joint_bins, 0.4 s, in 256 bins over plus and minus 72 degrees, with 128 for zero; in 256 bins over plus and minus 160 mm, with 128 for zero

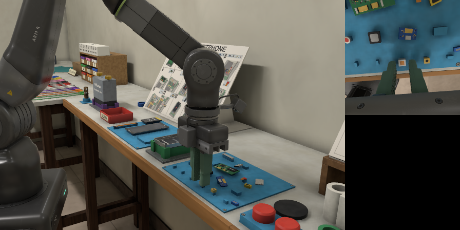R joints 12 34 94 0 52 -35, 489 -160 24, 0 0 -100, 39 -92 0, 19. Torso joints 345. Camera 340 -779 333, 14 95 -27, 99 -14 0

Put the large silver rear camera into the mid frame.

128 128 128 128 128 128 20 128
